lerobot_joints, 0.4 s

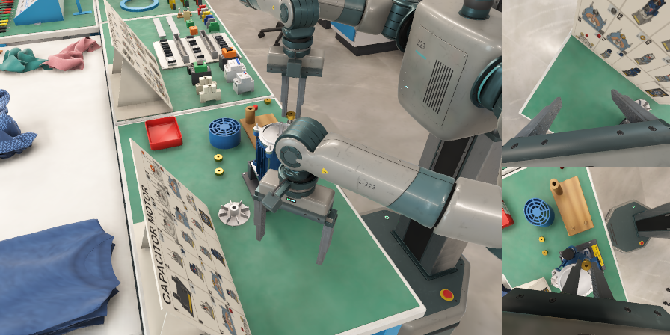R joints 101 23 -81 113 104 -98 -150, 495 -43 1031, 0 0 -100, -88 48 0, 24. L joints 97 47 -91 97 95 -93 -85, 631 292 949, 1 0 -100, 71 -71 1, 122. Torso joints 636. Base. Camera 878 769 1621, -24 -71 -66, -95 32 0
{"right_j1.pos": 101.1, "right_j2.pos": 23.1, "right_j3.pos": -80.6, "right_j4.pos": 113.2, "right_j5.pos": 104.4, "right_j6.pos": -98.3, "right_j7.pos": -149.5, "right_grip.pos": 19, "left_j1.pos": 96.6, "left_j2.pos": 46.8, "left_j3.pos": -90.6, "left_j4.pos": 97.0, "left_j5.pos": 94.7, "left_j6.pos": -93.1, "left_j7.pos": -84.8, "left_grip.pos": 95, "t1.pos": 636.0, "forward.pos": 0.0, "left.pos": 0.0, "turn_left.pos": 0.0}

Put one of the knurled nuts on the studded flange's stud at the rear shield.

{"right_j1.pos": 100.0, "right_j2.pos": 23.2, "right_j3.pos": -81.2, "right_j4.pos": 113.7, "right_j5.pos": 103.2, "right_j6.pos": -97.7, "right_j7.pos": -149.4, "right_grip.pos": 15, "left_j1.pos": 96.6, "left_j2.pos": 46.8, "left_j3.pos": -90.6, "left_j4.pos": 96.9, "left_j5.pos": 94.7, "left_j6.pos": -93.1, "left_j7.pos": -84.9, "left_grip.pos": 95, "t1.pos": 636.0, "forward.pos": -0.1, "left.pos": 0.2, "turn_left.pos": 0.0}
